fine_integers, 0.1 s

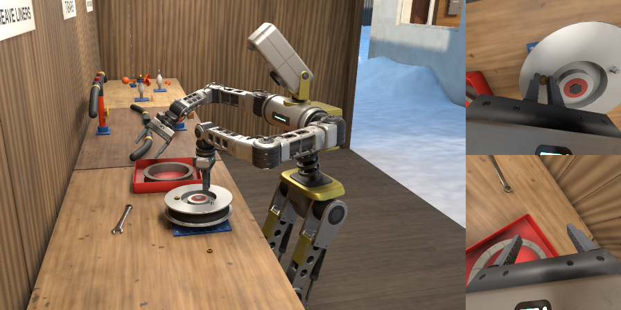R 541 -330 170, 71 5 -71, 58 -61 54, 90. L 421 -4 105, 0 0 -100, 61 79 0, 16. Base. Camera 1026 1362 753, -44 -84 -33, -89 46 0
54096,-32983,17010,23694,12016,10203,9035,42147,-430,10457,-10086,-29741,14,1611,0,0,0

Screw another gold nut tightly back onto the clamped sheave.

54110,-32960,17010,23694,12016,10201,9035,42221,-277,10473,-16290,-26863,-124,5,-7,0,-1
